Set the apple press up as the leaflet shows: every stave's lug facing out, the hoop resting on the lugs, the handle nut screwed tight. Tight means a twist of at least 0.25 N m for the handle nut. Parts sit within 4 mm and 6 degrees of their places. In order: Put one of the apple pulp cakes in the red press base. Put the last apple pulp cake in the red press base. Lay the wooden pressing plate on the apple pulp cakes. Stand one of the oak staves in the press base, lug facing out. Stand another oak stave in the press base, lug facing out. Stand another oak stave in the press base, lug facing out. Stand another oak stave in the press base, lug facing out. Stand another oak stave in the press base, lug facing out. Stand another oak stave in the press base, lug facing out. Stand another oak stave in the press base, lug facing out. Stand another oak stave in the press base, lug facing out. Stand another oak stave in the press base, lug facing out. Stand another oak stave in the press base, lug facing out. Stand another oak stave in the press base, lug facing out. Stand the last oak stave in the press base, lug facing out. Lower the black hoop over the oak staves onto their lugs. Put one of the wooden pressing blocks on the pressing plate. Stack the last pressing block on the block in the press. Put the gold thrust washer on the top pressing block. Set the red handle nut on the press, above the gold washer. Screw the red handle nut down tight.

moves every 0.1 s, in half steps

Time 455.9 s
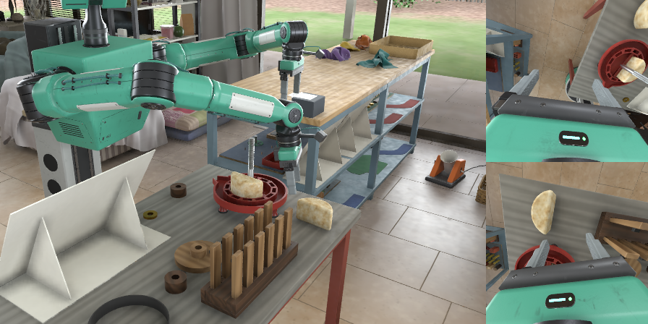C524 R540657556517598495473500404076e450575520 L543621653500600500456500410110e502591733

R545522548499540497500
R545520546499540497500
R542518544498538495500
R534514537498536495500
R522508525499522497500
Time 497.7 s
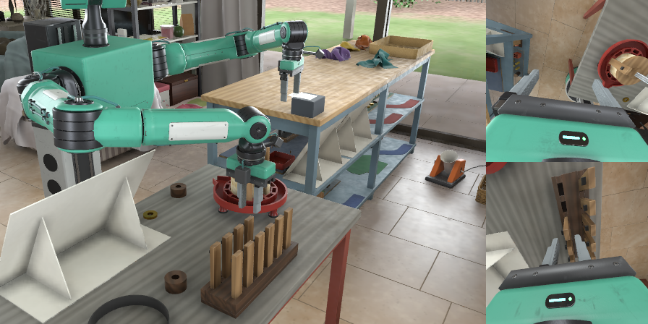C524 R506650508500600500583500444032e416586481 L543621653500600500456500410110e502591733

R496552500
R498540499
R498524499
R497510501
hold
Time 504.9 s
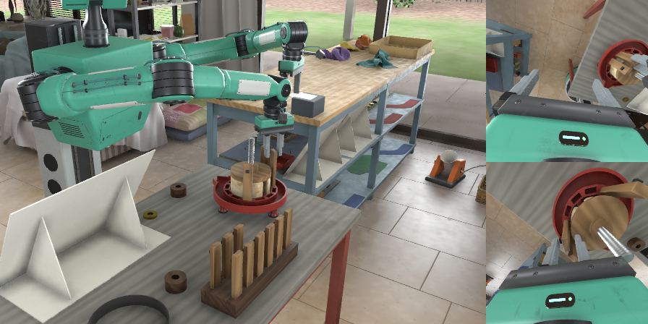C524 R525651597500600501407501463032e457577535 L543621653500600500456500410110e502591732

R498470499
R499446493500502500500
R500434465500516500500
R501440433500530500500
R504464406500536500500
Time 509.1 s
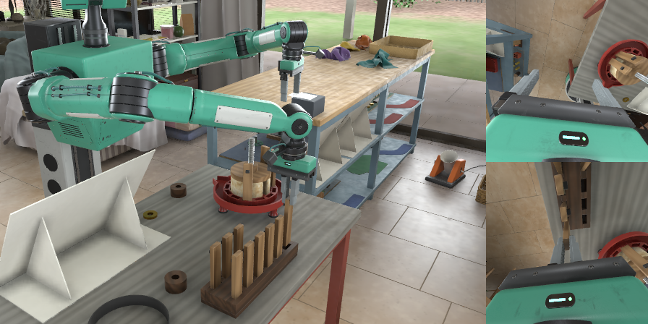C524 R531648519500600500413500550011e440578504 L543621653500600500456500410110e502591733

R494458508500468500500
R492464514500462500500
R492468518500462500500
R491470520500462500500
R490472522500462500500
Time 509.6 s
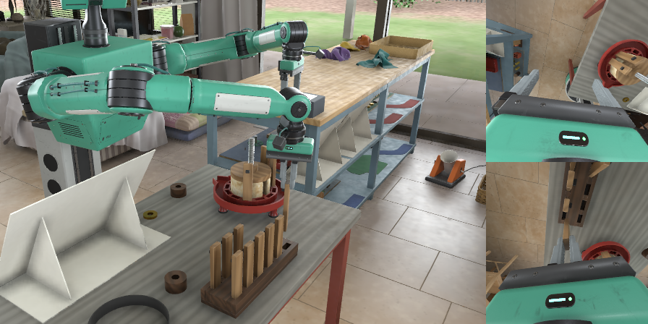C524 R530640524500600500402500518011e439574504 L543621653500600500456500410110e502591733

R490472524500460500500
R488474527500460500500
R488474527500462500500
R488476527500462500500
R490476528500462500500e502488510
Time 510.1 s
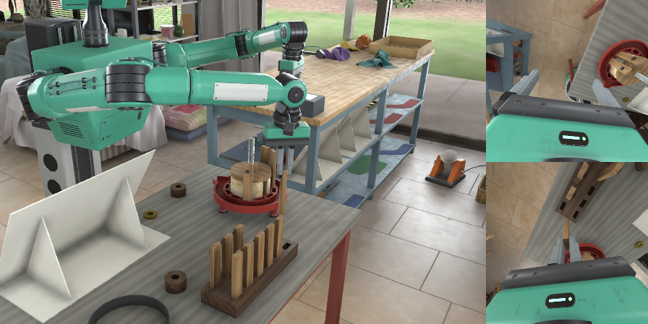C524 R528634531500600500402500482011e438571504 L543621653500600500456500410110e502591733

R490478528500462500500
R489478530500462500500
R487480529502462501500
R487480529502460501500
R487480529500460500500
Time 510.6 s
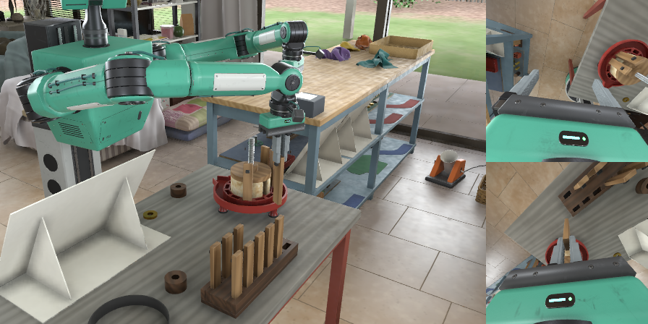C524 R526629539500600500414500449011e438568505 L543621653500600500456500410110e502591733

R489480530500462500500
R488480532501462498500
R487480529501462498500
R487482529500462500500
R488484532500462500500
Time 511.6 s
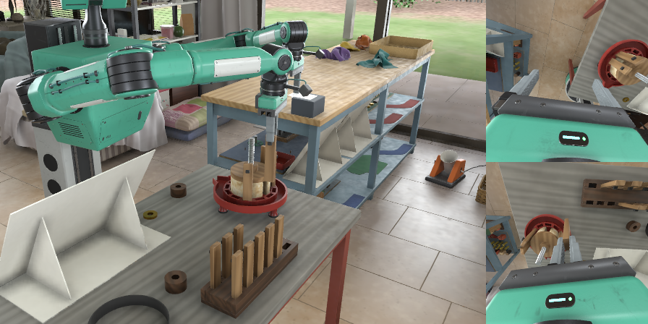C524 R520621556500600500469500405011e439566508 L543621653500600500456500410110e502591733

R487490534500462500500
R487490534500462500500
R487492536500460500500
R487494536501462498500
R486498533502462501500e510500513
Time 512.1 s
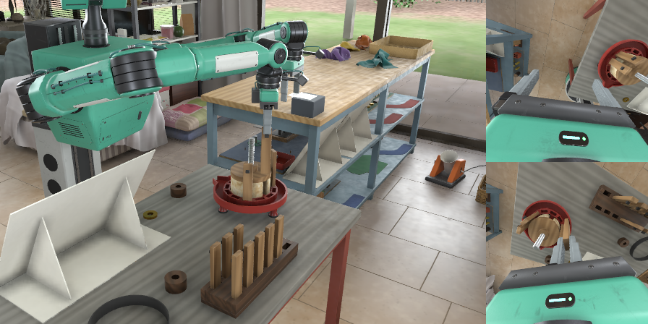C524 R518619565500600500503500400011e441565510 L543621653500600500456500410110e502591733

R486502533502462501500
R489508530500462500500
R490520524500462500500
R493540516501468498500
R495568507501480498500
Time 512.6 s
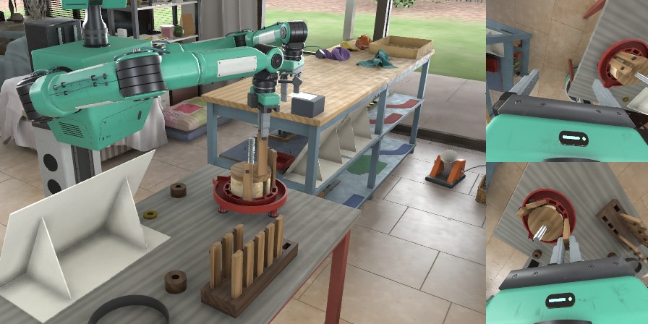C524 R516626572501600500535500406011e443568512 L543621653500600500456500410110e502591733

R496584500
R496578498500498500500
R496556498
R496532500
R496514500
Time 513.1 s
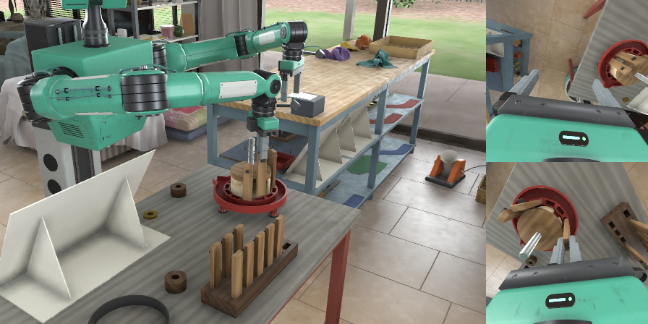C524 R516642572500600500537500407011e445577511 L543621653500600500456500410110e502591733

hold
R498500499
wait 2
R496498498
hold
R496502500
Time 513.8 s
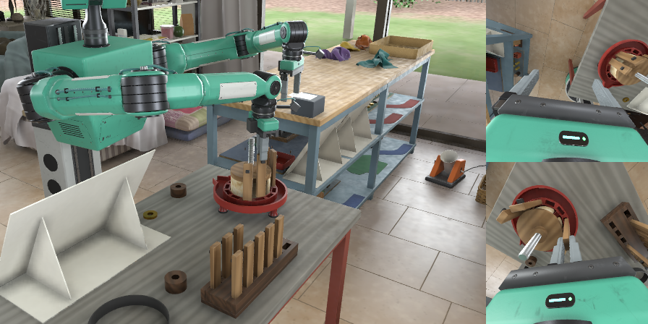C524 R516642572500600500537500407011e445577511 L543621653500600500457500410110e502591733

R496508505500498500500
R497512507
R498512505
R497512501
R496516498
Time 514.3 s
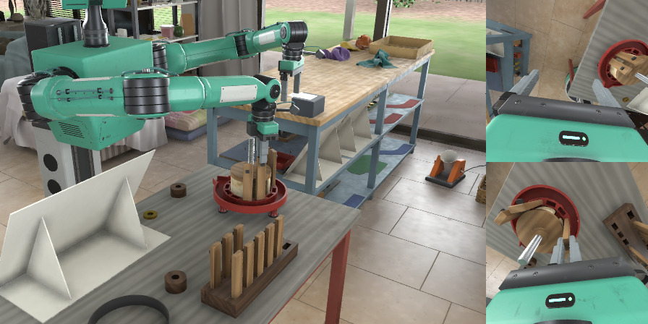C524 R516645573500600500538500407011e446579511 L543621653500600500456500410110e502591733

R496520498
R496522498
R498516499
hold
hold
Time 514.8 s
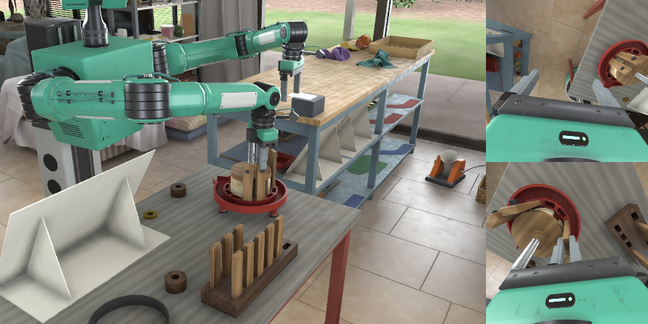C524 R516650573500600500537500407011e446581511 L543621653500600500456500410110e502591733

hold
R496498498500500500521
hold
hold
hold
R498484499
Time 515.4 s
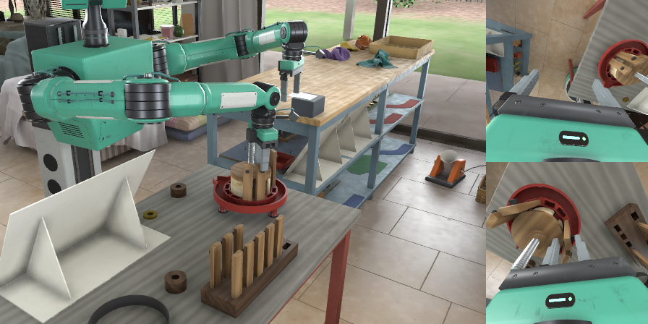C524 R515650573500600500538500407032e446581511 L543621653500600500456500410110e502591733

R498458499
R500440485500494500500
R504434456500484500500
R508450423500476500500
R510478402502472501500
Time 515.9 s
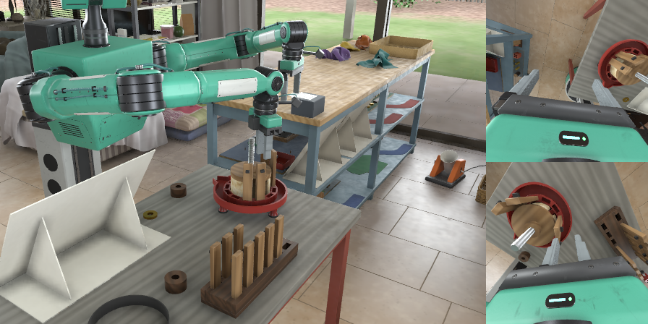C524 R517637564500600500547500412032e442576507 L543621653500600500456500410110e502591733

R512504392502472501500e473512462
R513516390500472500500
R512520392498472499500
R512522392498472499500
R512522392500472500500
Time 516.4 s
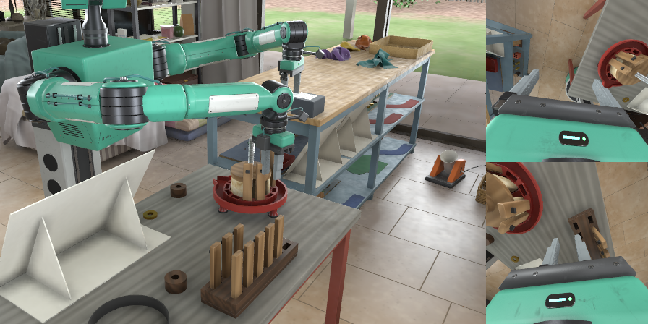C524 R521641536500600500568501427032e436581498 L543621653500600500457500410110e502591733

R513524390500472500500
R511522396498472499500
R510516408498474499500
R507510433498480499500
R504504460
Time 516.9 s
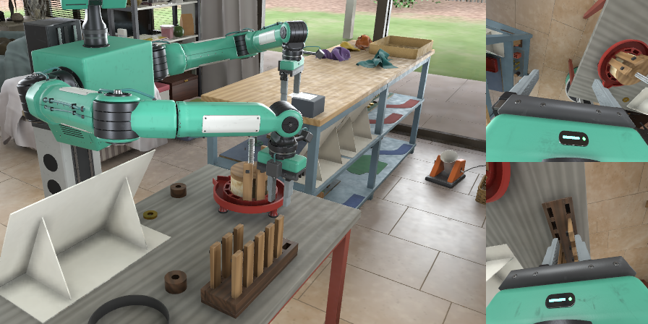C524 R525646511499600500583501444032e433586494 L543621653500600500456500410110e502591733

R499500482
R498498495501500498500
hold
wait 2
R496498498
R496512500
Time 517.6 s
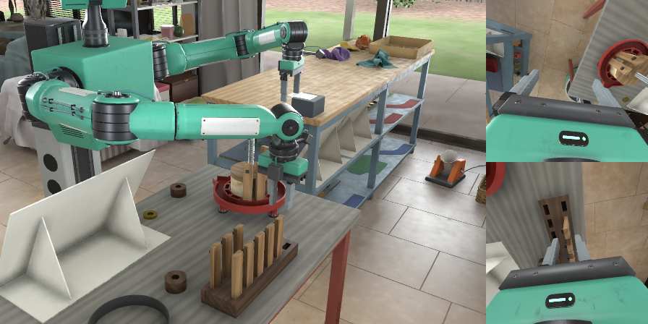C524 R525647509500600500584500445032e432586493 L543621653500600500456500410110e502591733

R497536501
R497552503
R497548501
R496534498
R498516499
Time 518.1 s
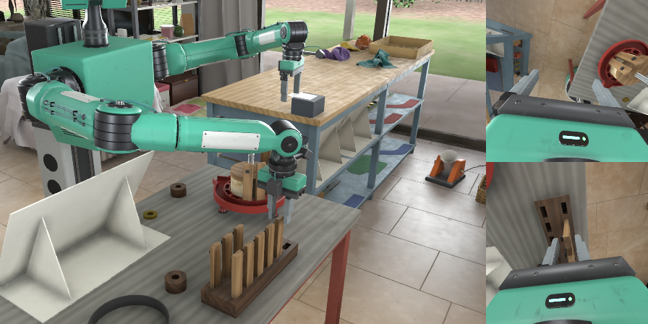C524 R525657509500600500584500445032e433592493 L543621653500600500456500410110e502591733

R497504501
hold
hold
hold
R496498498500500500468
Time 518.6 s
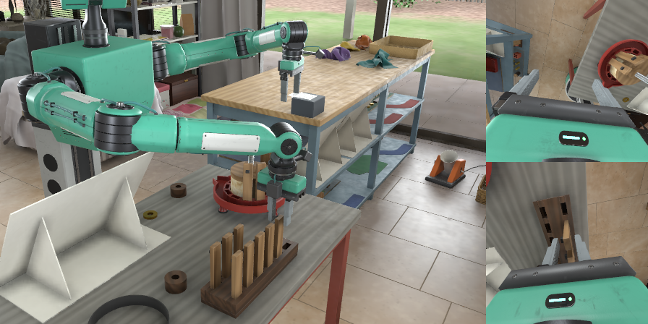C524 R525658509500600500584500445031e433592493 L543621653500600500456500410110e502591733

hold
R498498499
hold
R497486501
R496464498
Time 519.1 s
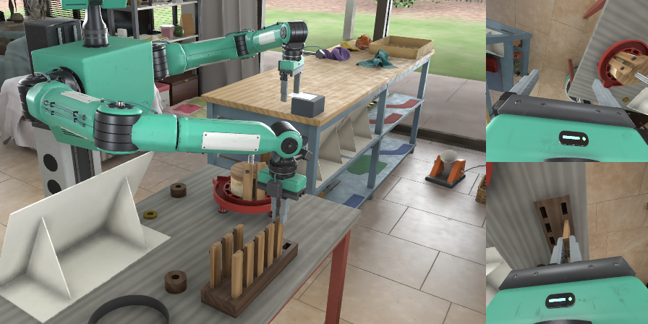C524 R525657509500600500584500445011e433592493 L543621653500600500456500410110e502591733

R498446499500506500500
R497442503500514500500
R498448510500524500500
R499454517500532500500e508474512
R500462526500538500500e507474514
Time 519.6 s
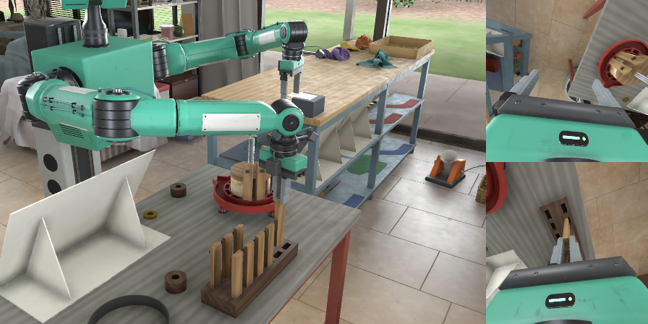C524 R525644512500600500571500430011e433585494 L543621653500600500456500410110e502591733

R499466532500538500500
R497470536500538500500
R499470537500538500500
R499474537500540500500
R498476539500540500500
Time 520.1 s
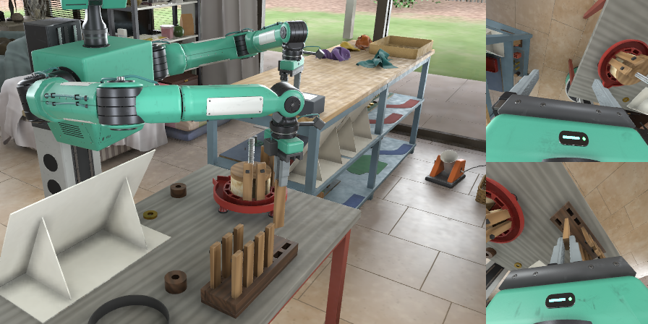C524 R525637521500600500542500409011e435580497 L543621653500600500456500410110e502591733

R498476539501538498500
R498476539501538498500
R498478539500538500500
R498480540500540500500
R498480540500540500500
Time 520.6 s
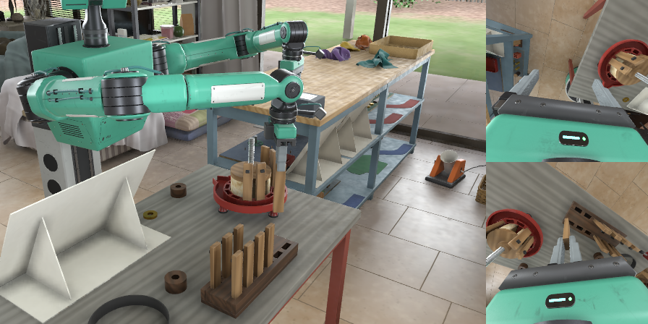C524 R526631532500600500507500400011e437576501 L543621653500600500456500410110e502591733

R499480541500538500500
R499482541500538500500
R498484540500538500500
R498482540500540500500
R499482541500540500500
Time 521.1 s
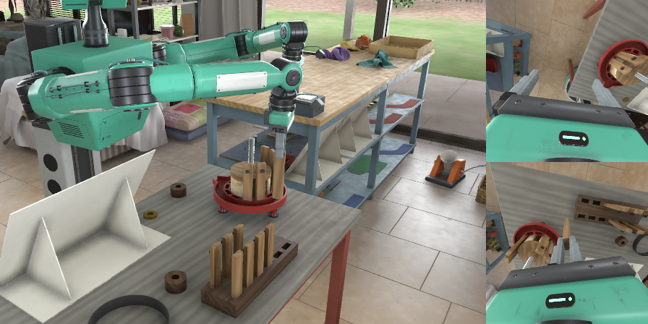C524 R526627543500600500472500404011e440572505 L543621653500600500456500410110e502591733

R499484543500538500500
R499486543500538500500
R499484541501538498500e513484525
R499484541501538498500e512484527
R498484540500540500500e514488528
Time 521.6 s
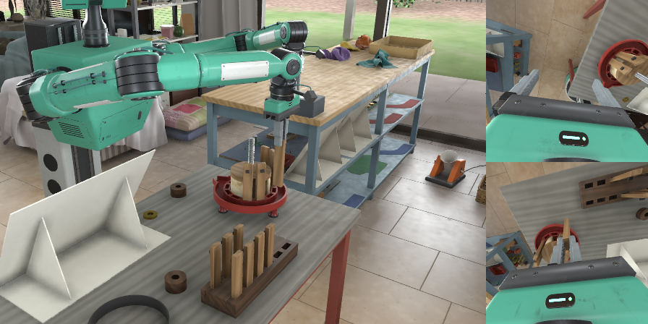C524 R527623554500600500440500420011e442567511 L543621653500600500456500410110e502591733

R497488542502540501500e516492529
R499488543500538500500
R499490543500538500500
R499488543500538500500
R499488543501538498500
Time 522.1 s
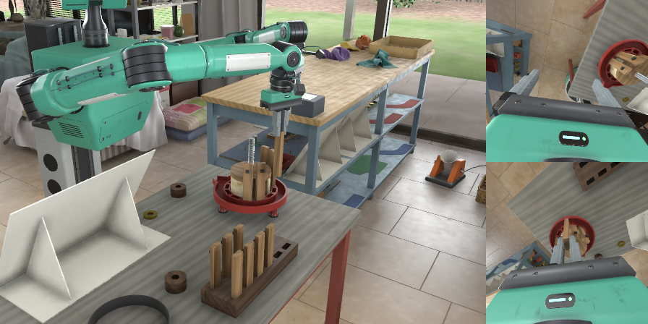C524 R527621566500600500416500446011e446564519 L543621653500600500457500410110e502591733

R499490543501540498500
R499492543500538500500
R499494543500538500500
R498496545500540500500
R498498545500540500500
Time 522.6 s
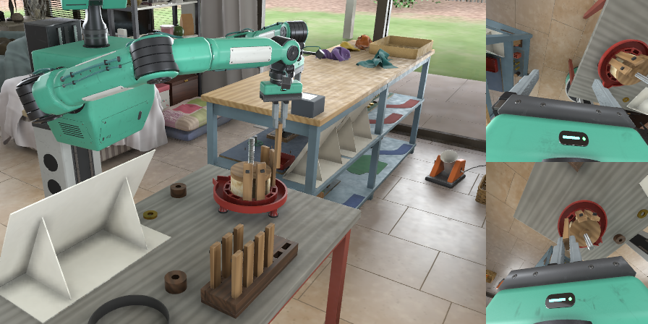C524 R527620577500600500403500476011e448561526 L543621653500600500456500410110e502591733

R499502543501538498500
R498508539501538498500
R497518536502538501500
R498540525502532501500
R497570512500520500500
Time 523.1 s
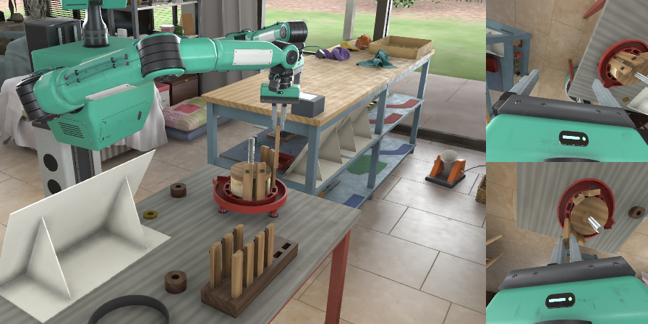C524 R528627587500600501401500512011e451562533 L543621653500600500456500410110e502591733

R497584501
R496578498501502498500
R496556498
R496532500
R496514500500500500500
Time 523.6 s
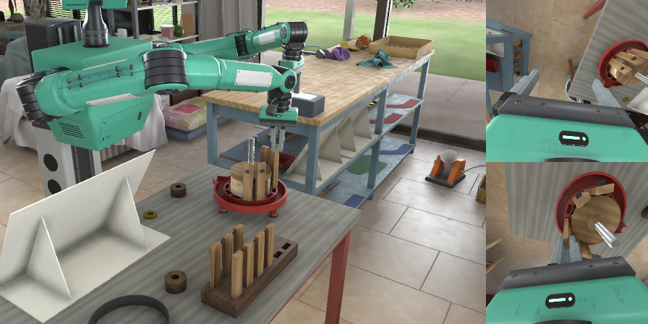C524 R528642587500600501401500514011e454569531 L543621653500600500456500410110e502591733

R498504499
hold
hold
R496498498
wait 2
R492502499
